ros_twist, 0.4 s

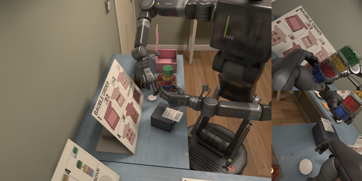R 343 -312 78, -1 1 -100, 36 93 0, 75, tips 14 2 124, 24 92 125, 6 92 125, -10 40 66, -22 39 60. L 379 -175 189, -37 -93 0, -93 37 0, 45, tips 13 -14 124, 23 -74 126, 6 -74 125, -10 -38 58, -22 -42 51. Base. Camera 999 294 829, -50 -58 -64, -71 70 -7

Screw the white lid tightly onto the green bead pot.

right_twist: {linear: {x: 0.003, y: 0.002, z: -0.016}, angular: {x: 0.00, y: 0.00, z: 0.00}}
right_gripper: {position: 0.071}
right_thumb: {thumb_x: 0.004, thumb_y: 0.012, thumb_z: 0.000}
right_index: {index_x: 0.000, index_y: -0.008, index_z: 0.000}
right_middle: {middle_x: 0.001, middle_y: -0.007, middle_z: 0.001}
right_ring: {ring_x: 0.000, ring_y: 0.000, ring_z: 0.000}
right_little: {little_x: 0.000, little_y: 0.000, little_z: 0.000}
left_twist: {linear: {x: 0.000, y: 0.000, z: 0.000}, angular: {x: 0.00, y: 0.00, z: 0.00}}
left_gripper: {position: 0.031}
left_thumb: {thumb_x: 0.000, thumb_y: 0.000, thumb_z: 0.000}
left_index: {index_x: 0.000, index_y: 0.000, index_z: 0.000}
left_middle: {middle_x: 0.000, middle_y: 0.000, middle_z: 0.000}
left_ring: {ring_x: 0.000, ring_y: 0.000, ring_z: 0.000}
left_little: {little_x: 0.000, little_y: 0.000, little_z: 0.000}
cmd_vel: {linear: {x: 0.000, y: 0.000}, angular: {z: 0.000}}
